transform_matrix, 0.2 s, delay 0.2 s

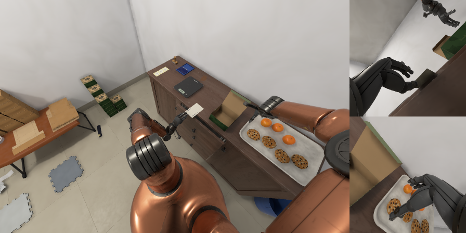R 594 8 987, 0 0 -100, 100 0 0, 81, tips 13 -10 103, 18 89 104, 3 90 105, -11 90 102. L 405 340 803, 100 -3 -6, -6 -1 -100, 18, tips 13 -24 104, 20 -55 105, 5 -54 105, -8 -34 55. Camera 27 51 1545, 35 39 -85, 74 -67 0
right matrix: -0.001 1.000 -0.001 0.594 1.000 0.001 0.001 0.008 0.001 -0.001 -1.000 0.987; gripper: 0.081; thumb: 0.013 -0.010 0.103; index: 0.018 0.089 0.104; middle: 0.003 0.090 0.105; ring: -0.011 0.090 0.102
left matrix: -0.030 -0.060 0.998 0.405 -0.999 -0.008 -0.031 0.340 0.010 -0.998 -0.060 0.803; gripper: 0.018; thumb: 0.013 -0.024 0.104; index: 0.020 -0.055 0.105; middle: 0.005 -0.054 0.105; ring: -0.008 -0.034 0.055

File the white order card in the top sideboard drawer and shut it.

right matrix: -0.001 1.000 -0.001 0.594 1.000 0.001 0.001 0.008 0.001 -0.001 -1.000 0.986
left matrix: -0.030 -0.061 0.998 0.420 -1.000 -0.006 -0.030 0.340 0.008 -0.998 -0.061 0.802; index: 0.020 -0.054 0.106; middle: 0.005 -0.055 0.105; ring: -0.009 -0.034 0.055
